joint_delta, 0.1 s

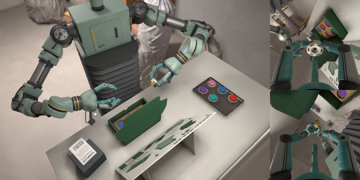R joints 46 51 -33 114 -80 73 16, 439 -109 252, 2 95 -30, -99 -3 -15, 46, tips 0 -31 146, 27 16 147, -27 15 147. L joints 55 57 -48 120 -91 75 114, 414 118 197, 1 -81 -58, 15 58 -80, 43, tips 0 30 146, 25 -15 146, -25 -15 146. Torso joints 353. Base. Camera 960 -227 937, -58 24 -78, 44 89 -5

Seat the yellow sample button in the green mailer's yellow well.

R416466534543536406576501t500500500i500500500m500500500 L421473565521578397507485t500485495i481511492m519511492 B500500500
